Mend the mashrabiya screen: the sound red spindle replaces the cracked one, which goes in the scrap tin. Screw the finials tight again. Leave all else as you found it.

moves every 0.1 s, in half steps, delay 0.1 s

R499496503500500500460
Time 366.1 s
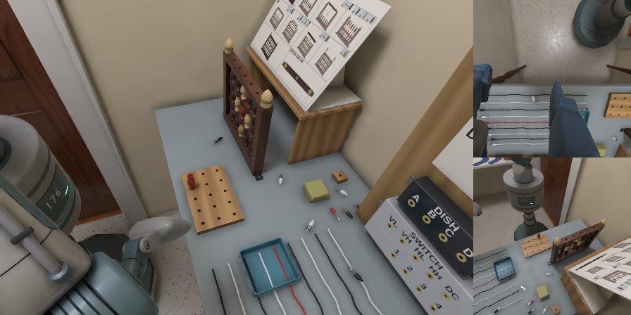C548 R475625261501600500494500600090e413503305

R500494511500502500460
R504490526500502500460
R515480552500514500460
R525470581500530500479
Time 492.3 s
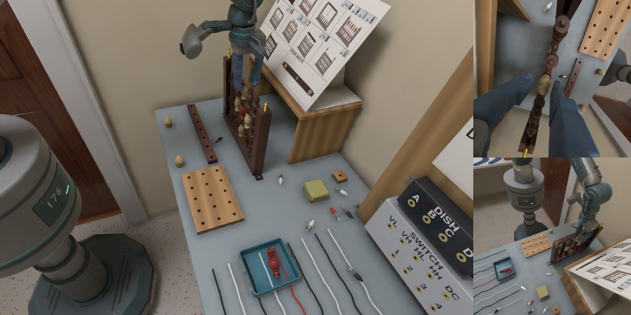C548 R506609423501600500406501466034e425510382

R450460504500500500508
R425496507
R411524509
R418558512
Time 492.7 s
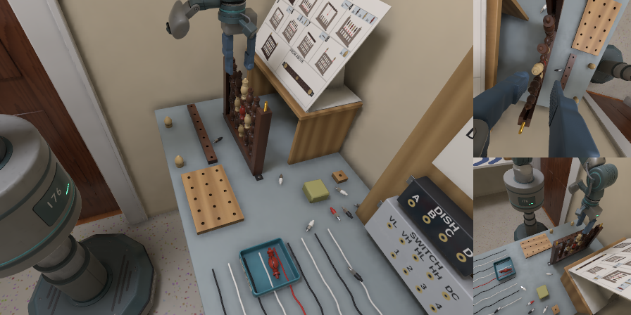C548 R495603425501600500406501466042e415501381

R438582513
R454596515
R460600512
R460600512501500502500
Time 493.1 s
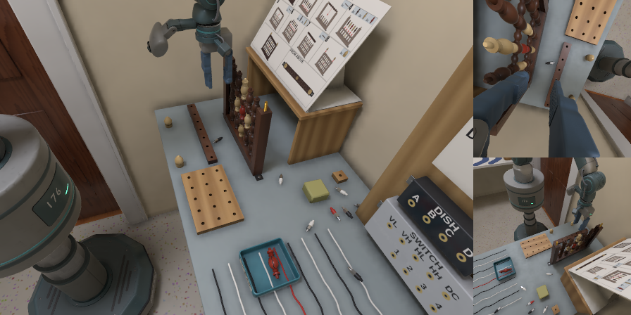C548 R483621428501600500406501466042e416504386

R460598512
R460598514
R460598514
R460596514
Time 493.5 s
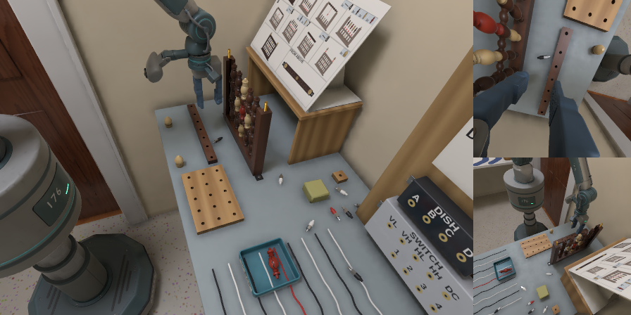C548 R475643431500600500406500466042e420512393

R464590513
R472568510
R480542504
R489518500
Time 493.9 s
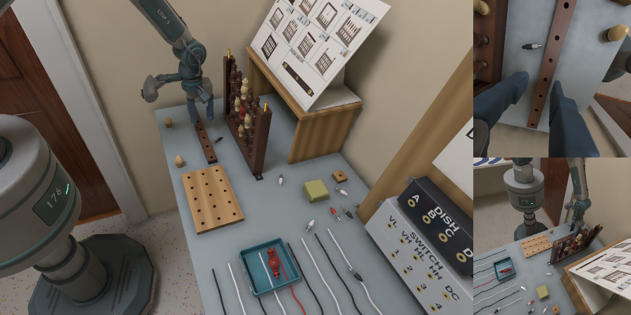C548 R468660434500600500406500466042e422520399

R496504500
hold
hold
hold
R499508498
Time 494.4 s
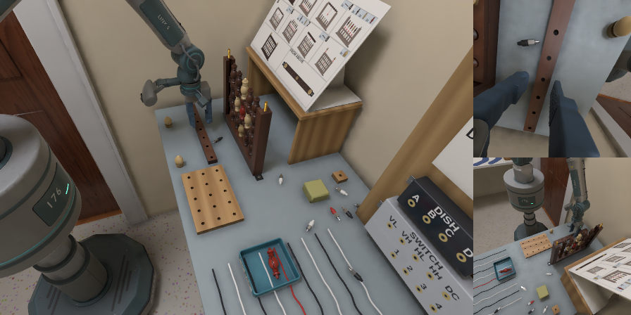C548 R468662434500600500406500466042e422521399

R500524500
R500540500
R500546500500502500500
R502538499
